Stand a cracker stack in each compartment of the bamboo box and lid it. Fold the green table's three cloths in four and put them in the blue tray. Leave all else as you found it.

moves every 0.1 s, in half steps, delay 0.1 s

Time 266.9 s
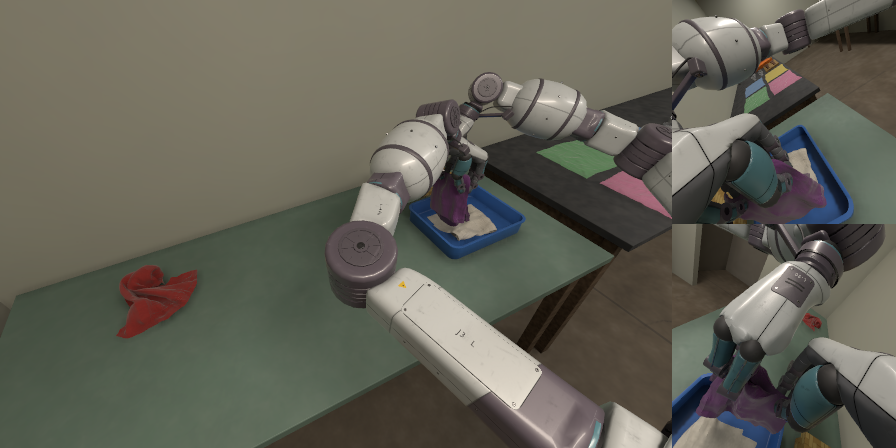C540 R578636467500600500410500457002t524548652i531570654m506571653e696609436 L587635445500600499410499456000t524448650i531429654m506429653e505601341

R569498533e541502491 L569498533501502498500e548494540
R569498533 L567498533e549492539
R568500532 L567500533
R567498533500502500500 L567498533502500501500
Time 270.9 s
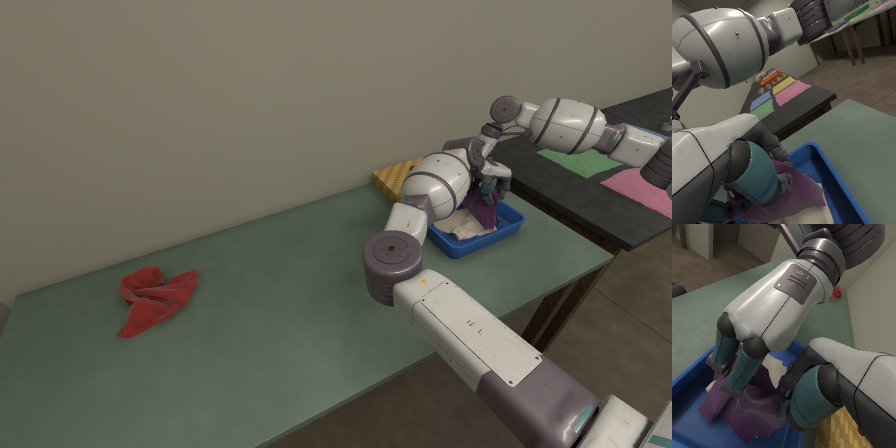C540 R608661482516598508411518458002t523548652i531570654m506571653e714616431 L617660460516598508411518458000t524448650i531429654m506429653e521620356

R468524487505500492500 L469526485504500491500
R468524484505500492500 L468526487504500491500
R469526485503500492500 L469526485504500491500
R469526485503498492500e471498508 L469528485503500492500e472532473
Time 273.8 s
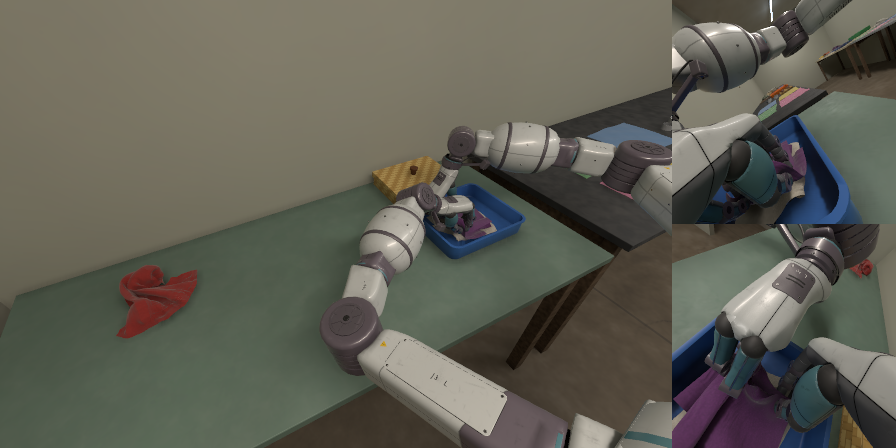C540 R584680471531594514415534460002t523548652i531569654m506571653e692620437 L593679449531594515415535460000t524448650i531429654m506429653e501644334

L497500501
hold
hold
hold
R500488500500500504500 L500490500500500504500
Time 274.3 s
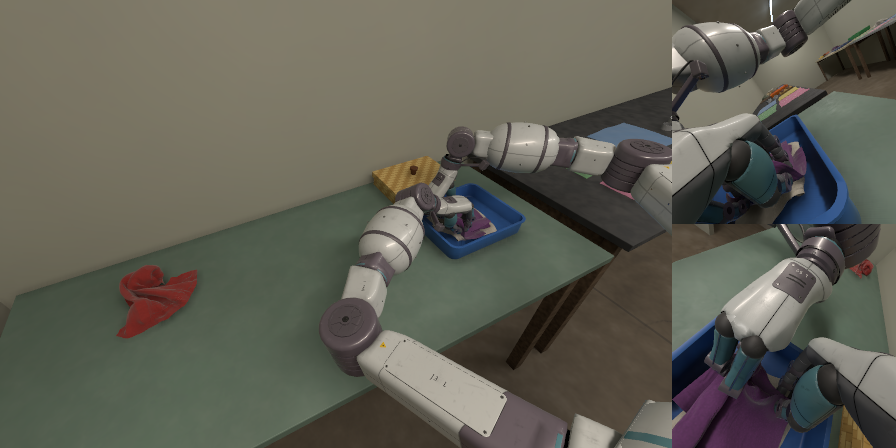C540 R584680471531594514415534460002t523548652i531569654m506571653e691619437 L593679449531594515415534460000t524448650i531429654m506429653e501644334

R500476500497500508500 L500476500497500508500
R502462501495500511500 L502460501495500511500e501446517
R502454501493500515500 L501452503493500515500e504436519
R499448502493500515500 L499448502493500515500e506434520
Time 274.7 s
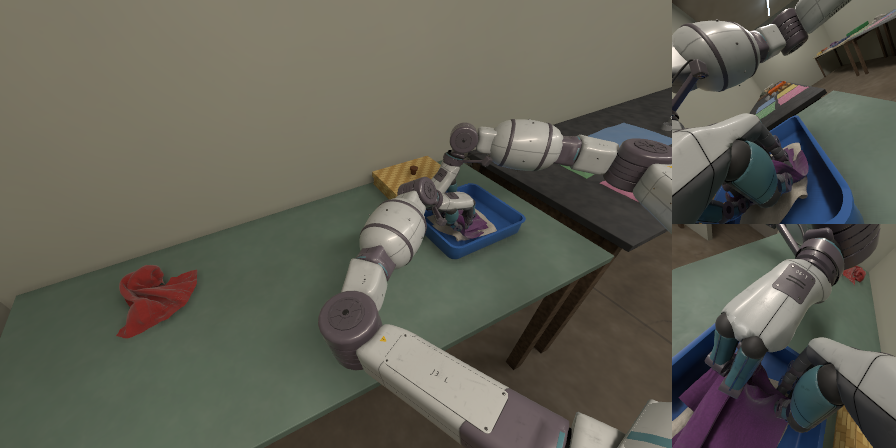C540 R584676471527596513413530460002t523548652i531569654m506571653e694619436 L593675449527596513414530459000t524448650i531429654m506429653e501638336

R497450501494500513500 L497448501493500515500e506442516
R496452500494500513500 L494450498494500513500e506444516
R494450498494500513500 L494448498492500512500e507446512
R494450498492500512500 L495448497492500512500e509446513
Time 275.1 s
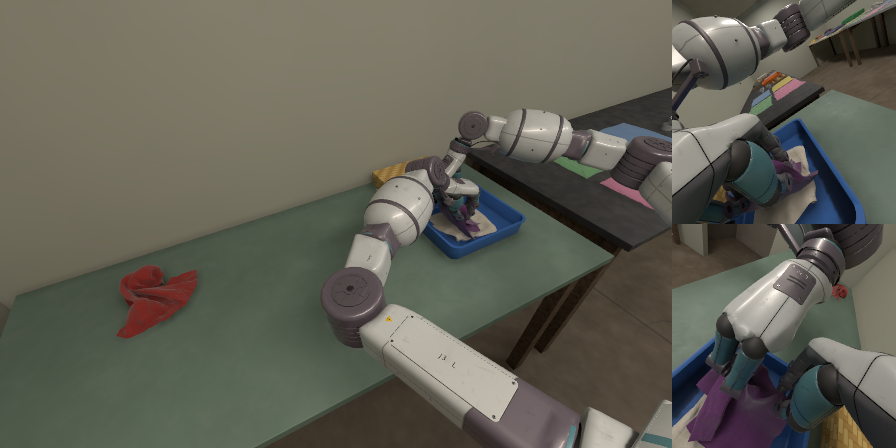C540 R583665471517598508411519458002t523548652i531570654m506571653e697617436 L592664449517598508411519458000t524448650i531429654m506429653e502626339

R492448497492500512500 L495448497495500511500e510446514
R493452496495500511500 L492450497495500511500e507448507
R493452496495500511500 L492450497495500511500e511450509
R493454496495500511500 L493454496495500511500e512454510
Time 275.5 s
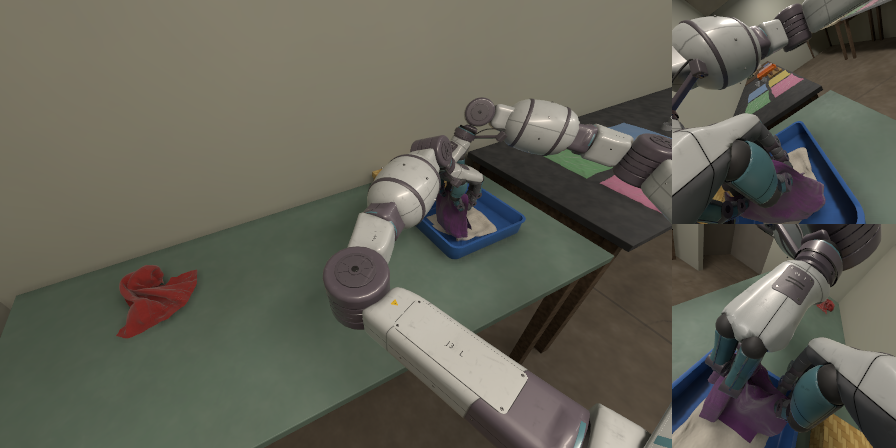C540 R581654470508600504410509458002t523548652i531570654m506571653e698615436 L590653448508600504410509457000t524448650i531429654m506429653e504614341

R494458498496500509500 L495456497495500511500e512458508
R495466497496500507500 L497466498495500508500t500486495e512466508
R497478498497500505500 L497476501497500505500
R497488501 L497488501i499514495
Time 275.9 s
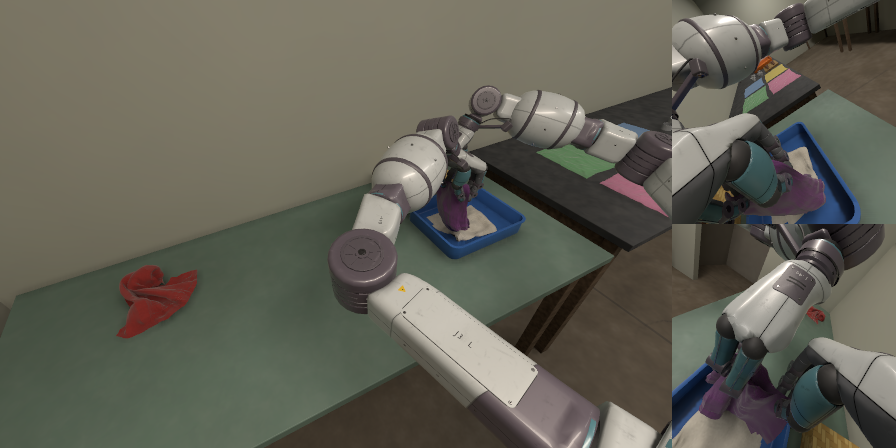C540 R579646469501600501409502458002t523548652i531570654m506571653e698614436 L588644447501600501410501457000t524448650i531429654m506429653e506606343

hold
R500500500 Lm500504499
hold
Lm500505498
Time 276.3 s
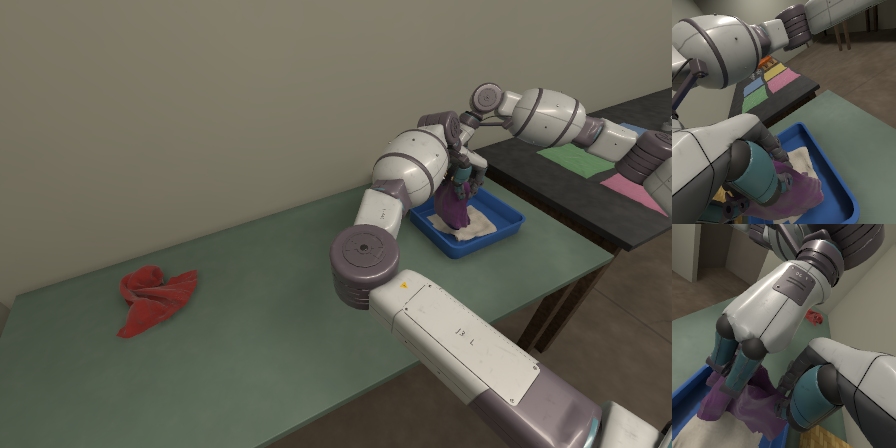C540 R579644469500600500409500458002t523548652i531570654m506571653e698614436 L588643447500600500410500457000t524449651i531429654m506429653e507605343

Lt500485494
hold
hold
hold
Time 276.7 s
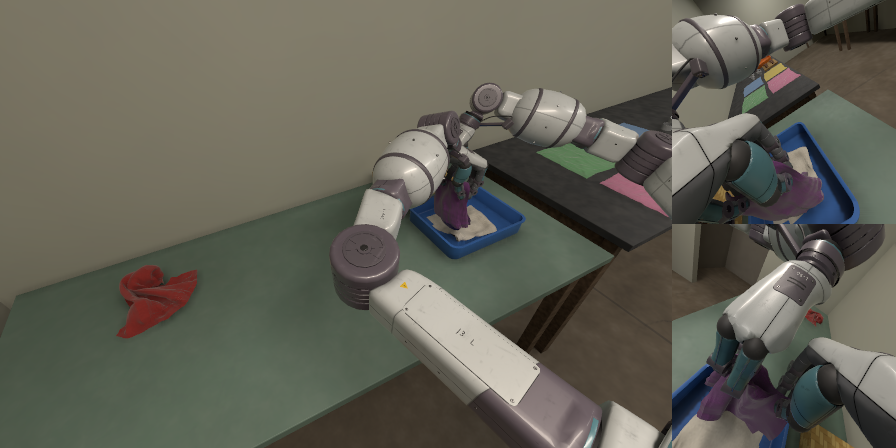C540 R579644469500600500409500458002t523548652i531570654m506571653e699614436 L588643447500600500410500457000t524449651i531429654m505430653e507605343

hold
hold
hold
hold
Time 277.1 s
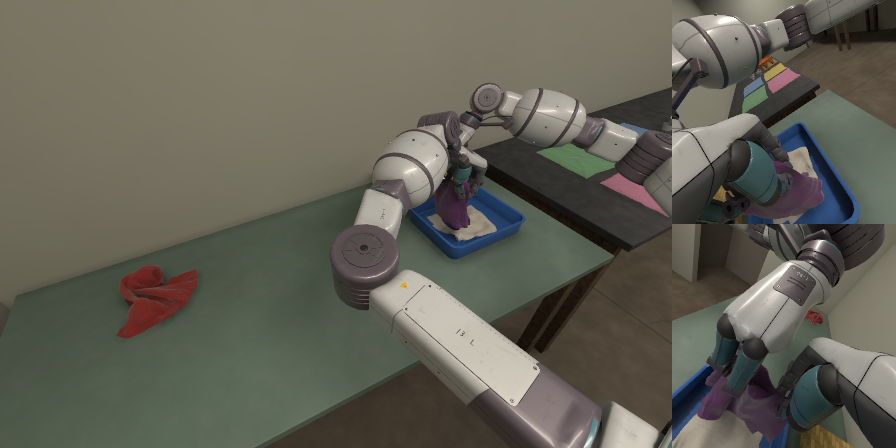C540 R579644469500600500409500458002t523548652i531570654m506571653e699614436 L588643447500600500410500457000t524449651i531429654m505430653e507605343

hold
hold
R498508499499500502500 L498510499499500502500
R497518498498500503500 L497520498498500503500
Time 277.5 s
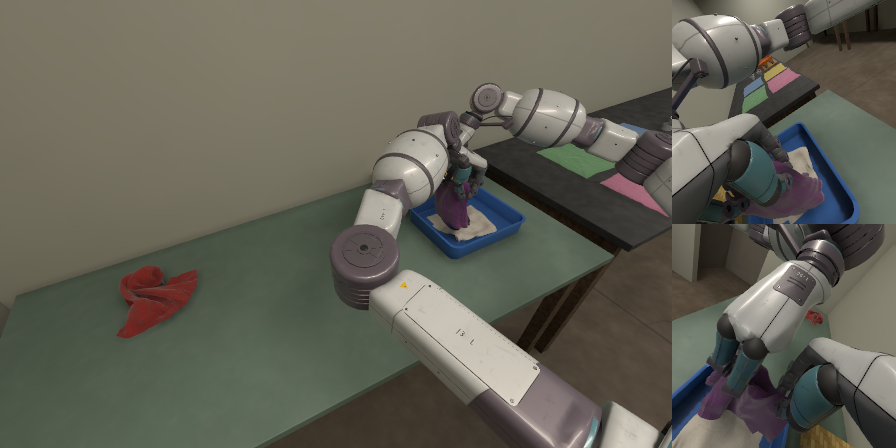C540 R579644469500600500409500458002t523548652i531570654m506571653e699614436 L588643447500600500410500457000t524449651i531429654m505430653e507605343

R497532501497500508500 L498532499497500505500
R501538503496500509500 L502536501497500508500
R511540505496500509500 L510538506495500511500e520492517
R521536509495500511500 L520534510494500513500i499514495
